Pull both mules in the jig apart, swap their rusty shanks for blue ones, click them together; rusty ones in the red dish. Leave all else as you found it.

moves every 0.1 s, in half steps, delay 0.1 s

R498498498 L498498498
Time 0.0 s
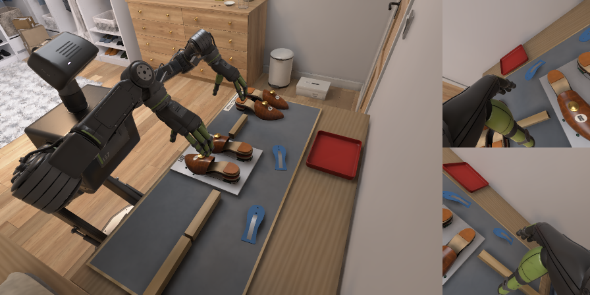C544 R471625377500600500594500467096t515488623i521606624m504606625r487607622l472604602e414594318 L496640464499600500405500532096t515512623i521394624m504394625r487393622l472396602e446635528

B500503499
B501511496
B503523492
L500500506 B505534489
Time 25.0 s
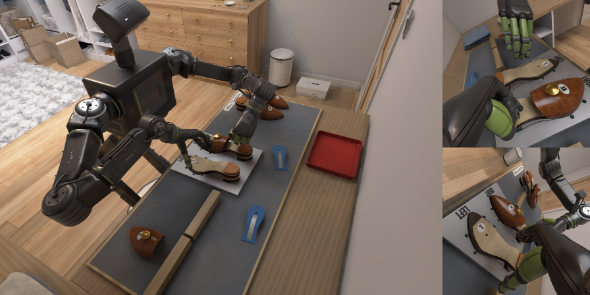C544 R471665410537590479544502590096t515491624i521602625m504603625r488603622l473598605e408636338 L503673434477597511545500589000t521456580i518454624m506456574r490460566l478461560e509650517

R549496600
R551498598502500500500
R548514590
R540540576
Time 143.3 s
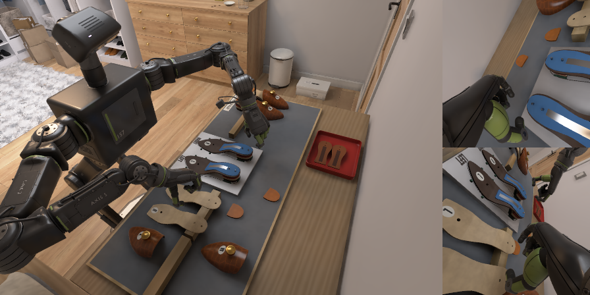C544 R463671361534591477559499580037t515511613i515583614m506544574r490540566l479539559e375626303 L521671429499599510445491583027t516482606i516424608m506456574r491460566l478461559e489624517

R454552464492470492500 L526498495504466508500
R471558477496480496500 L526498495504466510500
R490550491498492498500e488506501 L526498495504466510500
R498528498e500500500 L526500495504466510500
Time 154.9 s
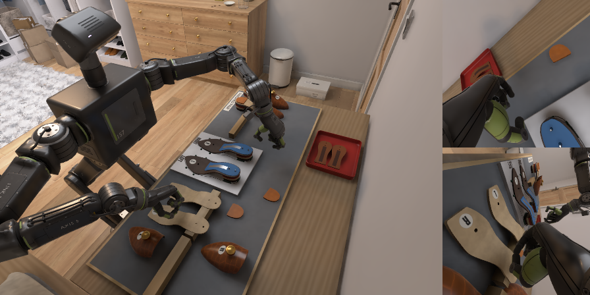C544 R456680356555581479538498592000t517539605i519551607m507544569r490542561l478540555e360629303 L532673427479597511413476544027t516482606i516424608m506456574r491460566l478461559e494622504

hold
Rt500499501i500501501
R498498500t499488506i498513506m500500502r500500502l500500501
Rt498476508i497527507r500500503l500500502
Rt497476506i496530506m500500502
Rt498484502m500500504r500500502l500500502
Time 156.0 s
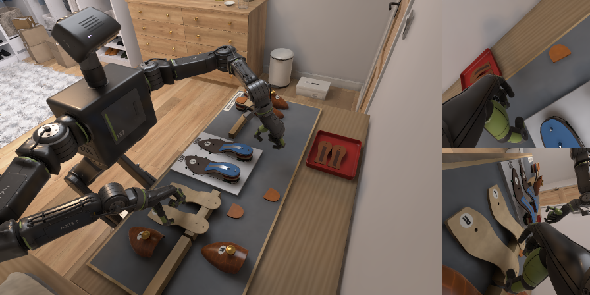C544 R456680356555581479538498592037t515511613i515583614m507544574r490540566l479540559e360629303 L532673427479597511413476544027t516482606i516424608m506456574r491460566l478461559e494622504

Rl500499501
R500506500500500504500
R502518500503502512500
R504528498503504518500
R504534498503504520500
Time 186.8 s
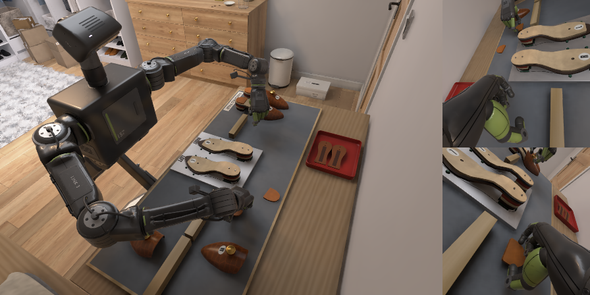C544 R501691364500600499545501589027t517518607i516577608m506544567r490542560l479540554e420639323 L521674467487599506486492599027t516482606i516424608m506456574r491460566l478461559e472627539

R496432508
R495416520t499512497i502485495r499501499l500501499e508452500
R494430548500498500500
R492454578502498500500t500513496i503484494m500500499r500501499l500501499
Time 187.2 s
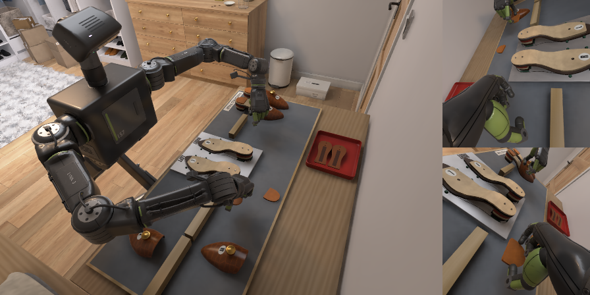C544 R501677367501600499545500589027t516518607i516577608m506544566r490542558l479541553e421632322 L521674467487599506486492599027t516482606i516424608m506456574r491460566l478461559e472627539

R493480594504498500500
R493492598t501515495i503483493m500501498r500500498
R491502597504498500500 L498496498
R492506586e525500529
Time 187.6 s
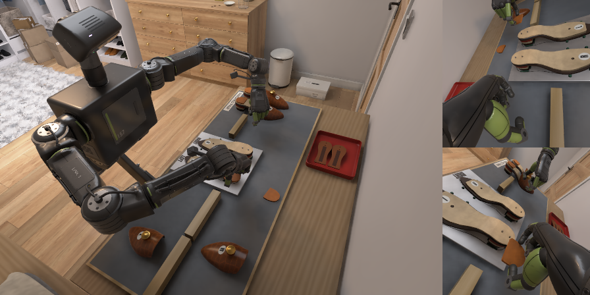C544 R499673391501600501543498590027t516518607i516577608m506545564r490543557l478542552e427630328 L521674467487599506486492599027t516482606i516424608m506456574r491460566l478461559e472627538

R495518558e517506521
R495526528e509510512
R496522508
R498506500502500498500
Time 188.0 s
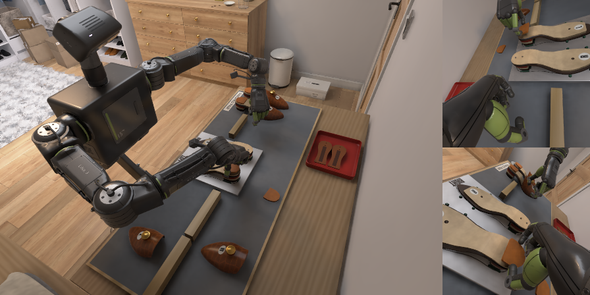C544 R499678399501600502543498590027t516518607i516577608m506545563r490543557l478542552e430631331 L521674467487599506486492599027t516482606i516424608m506456574r491460566l478461559e472627538

hold
hold
hold
hold
R496500500498500500500
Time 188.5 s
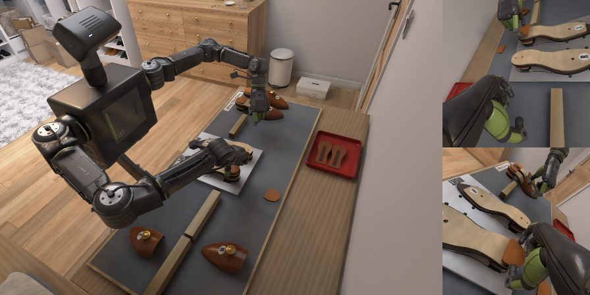C544 R499678399502600503543497590027t516518607i516577608m506545563r490542557l478542552e430631331 L521674467487599506486492599027t516482606i516424608m506456574r491460566l478461559e472627538

R496504500496502500500
hold
hold
Rt499516495i503482493m500500499r500501499l500500499
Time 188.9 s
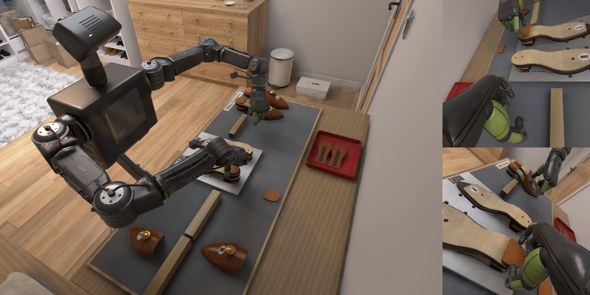C544 R499679399501600501544499590027t516518607i516577608m506545563r490542557l478542552e430631331 L521674467487599506486492599027t516482606i516424608m506456574r491460566l478461559e472627538

hold
hold
R496498500500500498500
R496500500
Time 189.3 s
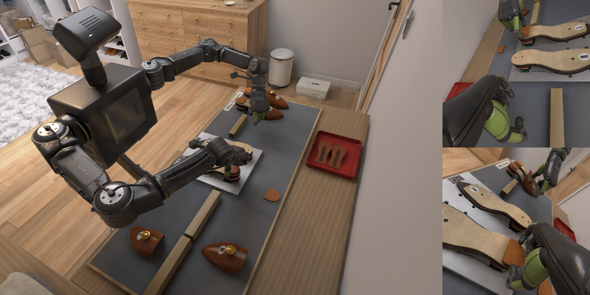C544 R499679399502600501544499590027t515518608i516577608m506545563r490543556l478542551e430631331 L521674467487599506486492599027t516482606i516424608m506456574r491460566l478461559e472627538

R498502500
R498504498
R498504498
R498506498
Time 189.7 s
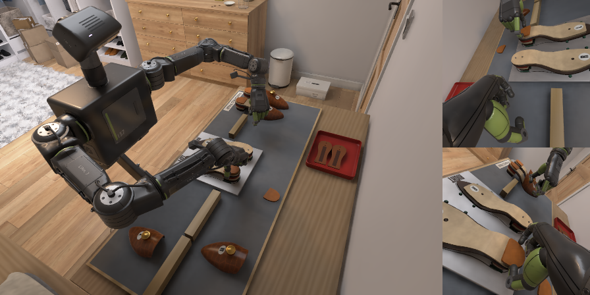C544 R499680399502600501544498590027t515519608i516577608m506545563r490543556l478542551e430631331 L521673467487599506486492599027t516482606i516424608m506456574r491460566l478461559e472627538

hold
R498506498
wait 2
R498498500500500500500
hold
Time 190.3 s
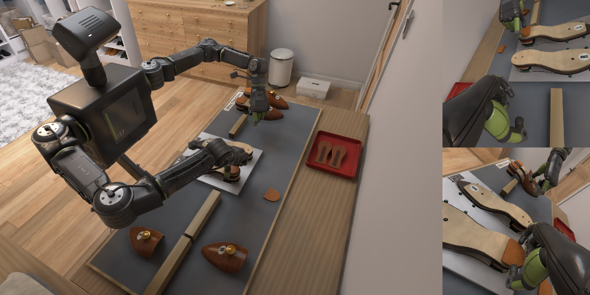C544 R499680399502600501544498590027t515519607i516577608m506545563r490543556l478542551e430632331 L521674467487599506486492599027t516482606i516424608m506456574r491460566l478461559e472627538

hold
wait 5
Rt501511497i502487496
Rt500503499i500496499
Rt500499500i500501500
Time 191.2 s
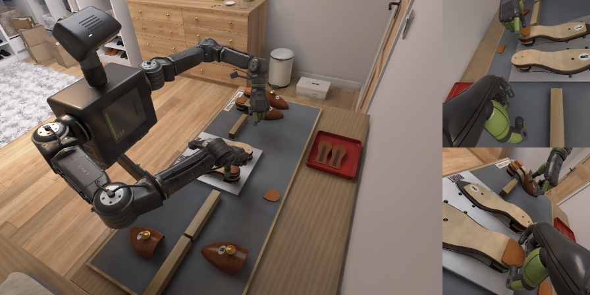C544 R499680399502600501544498590027t515518607i516577608m506545563r490543556l478542551e430632331 L521674467487599506486492599027t516482606i516424608m506456574r491460566l478461559e472627538

Rt499497502i499504501
hold
hold
Rt500499500m500499503r500499502l500499501
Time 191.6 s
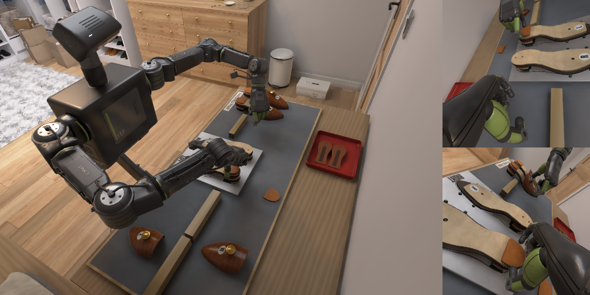C544 R499680399502600501544498590032t514515609i515580609m506545563r490543556l478542551e430632331 L521674467487599506486492599027t516482606i516424608m506456574r491460566l478461559e472627538

Rt501499499i500499500m500499506r500500504l501497503
R498492498r500499504l501498505
R498482498m500500506r500497504
R504470496498502498500t501500500m500500506r500497504l500500502
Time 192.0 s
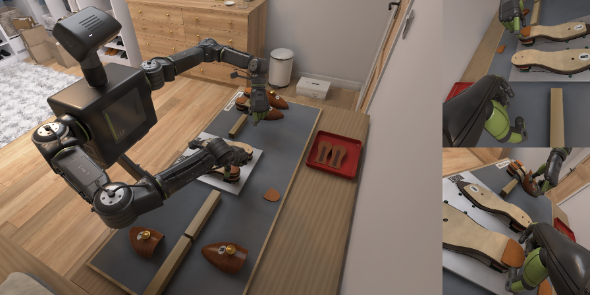C544 R499679399502600501544498590032t515515608i515579609m506544568r490542560l479539555e430632331 L521674467487599506486492599027t516482606i516424608m506456574r491460566l478461559e472627538

R521466487498504498500r500499504l500500502
R543470476498508498500r500501503
R564484465496512496500m500500501r500500502l501500502
R580494456494514494500r500500502
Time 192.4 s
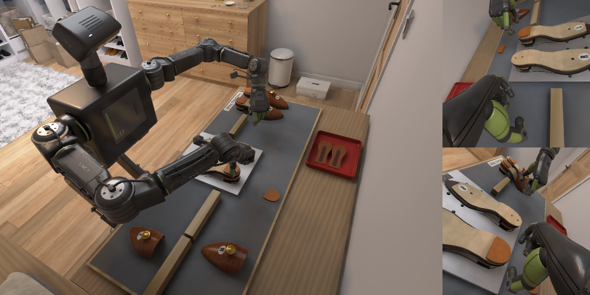C544 R508673394504600498549500587032t516515608i515579609m506544574r490541564l478539557e433628334 L521673467487599506486492599027t516482606i516424608m506456574r491460566l478461559e472627538

R586498454494516492500l500500502e532490544
R584502456494516492500
R580512458494514492500l500500501
R570530462494514494500
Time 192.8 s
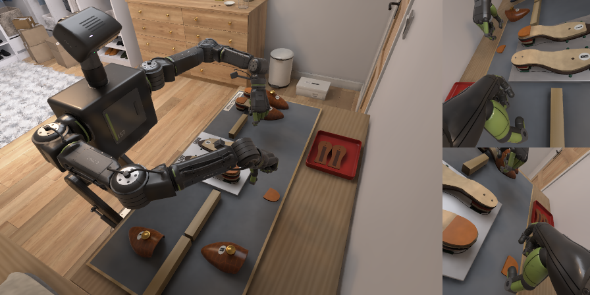C544 R525674386507600494557501582032t516515608i515579609m506544574r490540566l478539559e438627342 L521674467487599507486492599027t516482606i516424608m506456574r491460566l478461559e472627538

R547558474496510496500
R523574485498506496500
R508568494
R500546498
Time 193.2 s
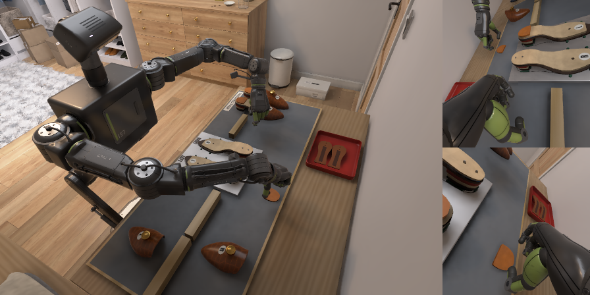C544 R534688380509599491562502578032t516515608i515579609m506544574r490540566l479539559e443635354 L521674467487599506486492599027t516482606i516424608m506456574r491460566l478461559e472627538

R496522502
hold
hold
hold
hold
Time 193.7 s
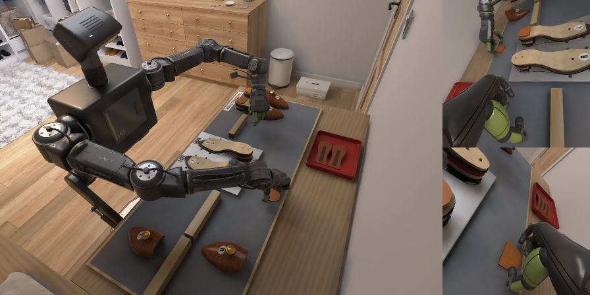C544 R534691381509599491562501578032t516515608i515579609m506544574r490540566l479539559e443637354 L521674467487599506486492599027t516482606i516424608m506456574r491460566l478461559e472627538

hold
R496496498
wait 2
R496498498500498500500
R494506498498494500500
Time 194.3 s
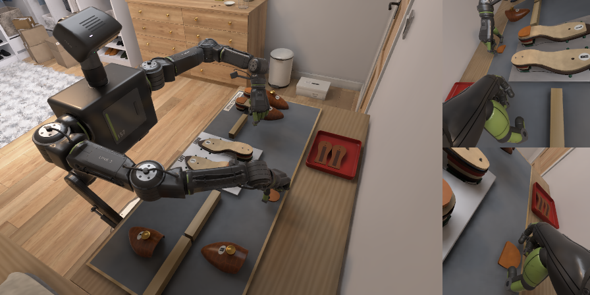C544 R534691380509599491562501578032t516515608i515579609m506544574r490540566l479539559e443637354 L521674467487599506486492599027t516482606i516424608m506456574r491460566l478461559e472627538

R490514498498490498500
R492516500
R494514498
R496506500500498500500
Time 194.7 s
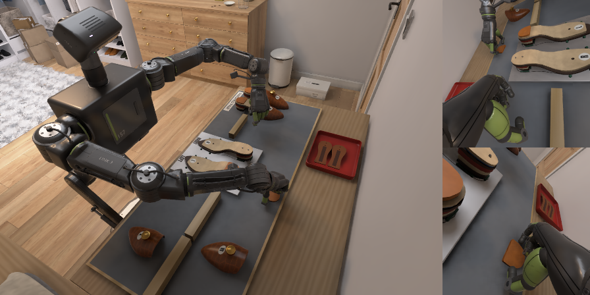C544 R533694380510599490558502581032t516515608i515579609m506544574r490540566l479539559e442639354 L521674467487599506486492599027t516482606i516424608m506456574r491460566l478461559e472627538

hold
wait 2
Rt501504498i501495498
hold
Rt500503499i500501500
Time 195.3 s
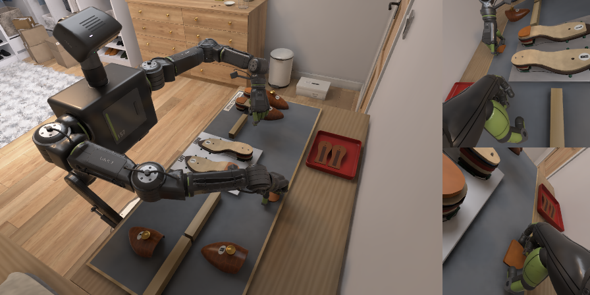C544 R533695380510599490558502582029t516516608i516577608m506544574r490540566l479539559e443639355 L521674467487599506486492599027t516482606i516424608m506456574r491460566l478461559e472627538

Rt499503500i500498500m500500499r500500499
Rm500500498r500500498l500500499
Rt500504499i501494498r500500497l500501498
Rm500500498
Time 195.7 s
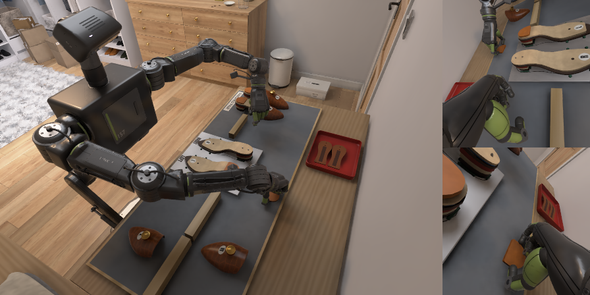C544 R533694380510599490558502582028t516517607i516577608m506544572r490540565l478539559e442639355 L521673467487599506486492599027t516482606i516424608m506456574r491460566l478461559e472627538

Rt501505498
Rl501500499
Rt501506499i501494499m500500499r500500499
hold
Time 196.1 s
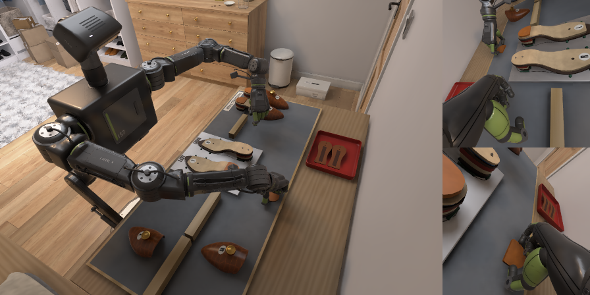C544 R533695380510599490558502582028t516518607i516577608m506544571r490540563l479540557e443639355 L521674467487599506486492599027t516482606i516424608m506456574r491460566l478461559e472627538

R498496500t500507498i501492498m500500498r500501498l500500499
hold
R496494498
R496494498t500509497i501490497m500500498r500500499l500500498
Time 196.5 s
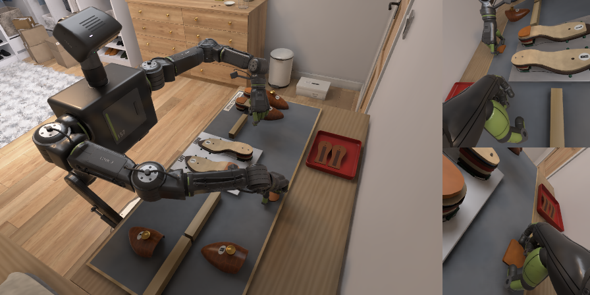C544 R533694380510599490558502582028t517518607i516577608m506544569r490541561l479540556e443639355 L521674467487599506486492599027t516482606i516424608m506456574r491460566l478461559e472627538

R498494498
R498492500t500510497i502489496m500500498r500501498l500501498
R496484500
R496480500t500511497i502487496m500500499
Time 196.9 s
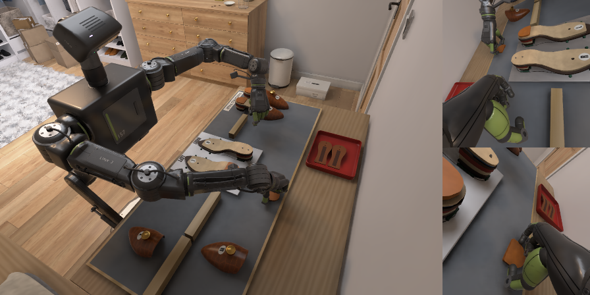C544 R533693380510599490558502582027t517518607i516578608m506544567r490542560l478540554e443639355 L521674467487599506486492599027t516482606i516424608m506456574r491460566l478461559e472627538

R496484498e502486500
Rt500512496i502486495m500500499r499500499
hold
Rt500514496i503485495m500501498l500500499
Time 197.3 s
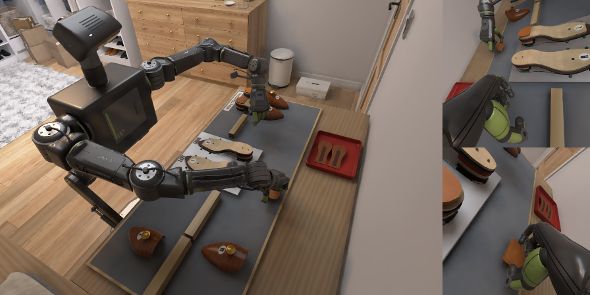C544 R533691380510599490558502582027t517518607i516578608m507544566r490542559l478541553e442636354 L521674467487599506486492599027t516482606i516424608m506456574r491460566l478461559e472627538

hold
Rt500515495i503483494r500501498l501501499
R496486500
R496466500
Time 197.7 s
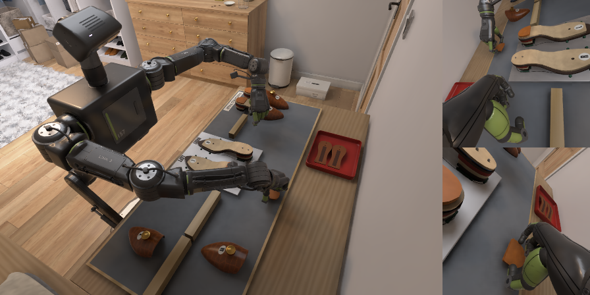C544 R533691380510599490558502582028t517518607i516578608m507545564r490542557l478541552e442636354 L521674467487599506486492599027t516482606i516424608m506456574r491460566l478461559e472627538

R494438506t501516494i503482493m500500499l500500499
R489416517500498500500
R478420537502494502500
R465446566502492502500
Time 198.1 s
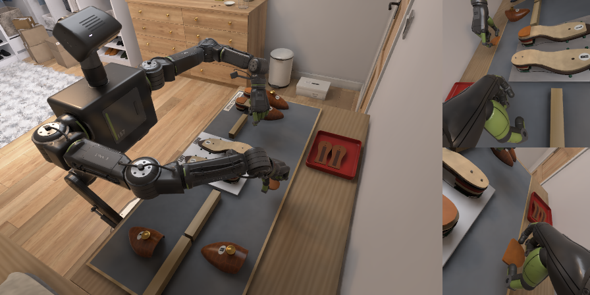C544 R531676384510599491556502583028t517519608i516578608m507545564r490543557l478542551e442629351 L521673467487599506486492599027t516482606i516424608m506456574r491460566l478461559e472627539

R456474588502490502500e498482494
R453490596504488502500e504490504
R451496597504486504500e505498512
R451496599504486504500e505502518
